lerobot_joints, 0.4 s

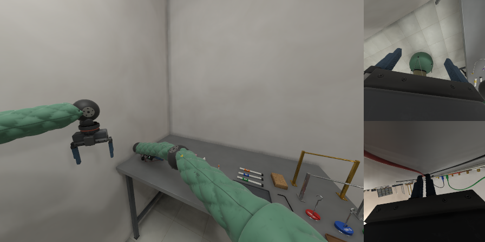R joints 85 4 -118 29 69 -111 -51, 1023 -268 18, -27 -81 -52, 95 -31 0, 8. L joints 104 38 -88 106 103 -97 69, 733 101 294, 0 0 -100, 0 -100 0, 110. Torso joints 585. Camera 151 -37 593, 87 -41 -27, -43 -90 1
{"right_j1.pos": 85.4, "right_j2.pos": 4.2, "right_j3.pos": -118.1, "right_j4.pos": 28.7, "right_j5.pos": 68.9, "right_j6.pos": -111.2, "right_j7.pos": -51.2, "right_grip.pos": 8, "left_j1.pos": 103.9, "left_j2.pos": 38.1, "left_j3.pos": -88.4, "left_j4.pos": 105.9, "left_j5.pos": 102.8, "left_j6.pos": -96.6, "left_j7.pos": 68.7, "left_grip.pos": 100, "t1.pos": 585.4}

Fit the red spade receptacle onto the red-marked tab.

{"right_j1.pos": 89.5, "right_j2.pos": 7.7, "right_j3.pos": -118.1, "right_j4.pos": 35.6, "right_j5.pos": 71.8, "right_j6.pos": -109.7, "right_j7.pos": -36.1, "right_grip.pos": 0, "left_j1.pos": 104.0, "left_j2.pos": 38.2, "left_j3.pos": -88.3, "left_j4.pos": 106.0, "left_j5.pos": 102.9, "left_j6.pos": -96.7, "left_j7.pos": 68.7, "left_grip.pos": 100, "t1.pos": 584.9}
